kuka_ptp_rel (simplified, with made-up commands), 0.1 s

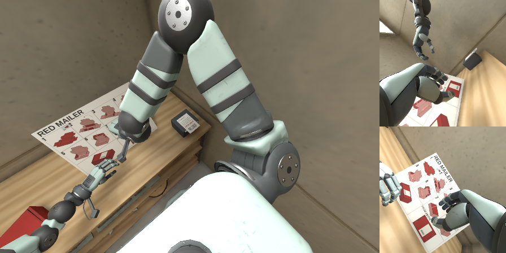R joints 130 2 47 124 39 36 2, 467 12 1021, 22 8 -97, 91 35 23, 32, tips 13 20 104, 18 65 106, 3 64 105, -11 64 102. L joints 82 53 34 102 -43 -21 -111, 427 118 902, 25 -63 -73, -28 68 -68, 27, tips 12 -20 105, 18 -60 106, 3 -60 106, -11 -59 103. Torso joints 799. Base. Head -39 59. Camera 106 -40 1516, 39 -32 -86, -63 -78 0

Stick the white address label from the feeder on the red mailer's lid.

R: PTP_REL {A1 0.01, A2 -0.05, A3 0.03, A4 0.01, A5 0.05, A6 0.00, A7 0.07}
R: GRIP(31.8)
L: PTP_REL {A1 -1.60, A2 -2.62, A3 0.83, A4 0.69, A5 -0.85, A6 2.58, A7 -1.07}
L: GRIP(27.7)
